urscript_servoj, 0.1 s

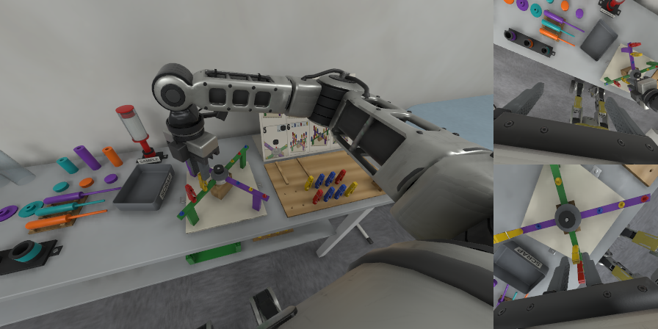R joints 86 22 -81 98 87 -98 -48, 421 -40 165, 0 0 -100, -83 -56 0, 24. L joints 142 37 -116 79 -52 106 -142, 437 230 425, 0 0 -100, 0 -100 0, 110. Torso joints 380. Base. Head -24 45. Camera 114 -33 476, 65 -29 -71, -41 -91 0
servoj([1.4956, 0.3766, -1.4162, 1.7155, 1.5175, -1.7037, -0.8343]) # right
rq_move(199) # right
servoj([2.4758, 0.6397, -2.0279, 1.3771, -0.9112, 1.8416, -2.4808]) # left
rq_move(0) # left
set_torso([0.380])
set_base([0.000, 0.000, 0.0000])
set_head([-0.4192, 0.7843])

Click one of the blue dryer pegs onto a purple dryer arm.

servoj([1.5498, 0.3836, -1.3668, 1.7189, 1.5786, -1.7649, -0.8215]) # right
set_base([0.000, 0.000, -0.0002])
